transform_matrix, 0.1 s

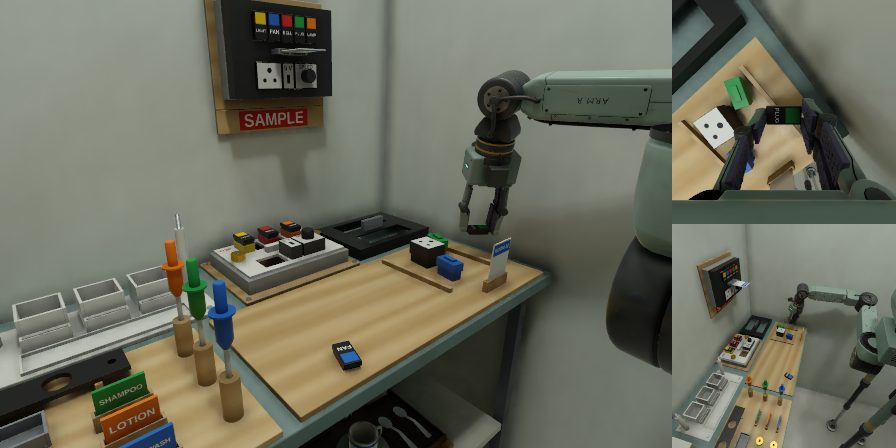R 663 -312 87, 20 -14 -97, -54 -84 1, 44. Base. Camera 174 327 343, 80 -50 -32, -54 -84 -1
matrix: 0.817 -0.541 0.201 0.663 -0.524 -0.841 -0.136 -0.312 0.242 0.006 -0.970 0.087; gripper: 0.044
base: 0.000 0.000 0.000

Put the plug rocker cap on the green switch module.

matrix: 0.964 -0.118 0.240 0.677 -0.113 -0.993 -0.034 -0.304 0.242 0.006 -0.970 0.087; gripper: 0.034
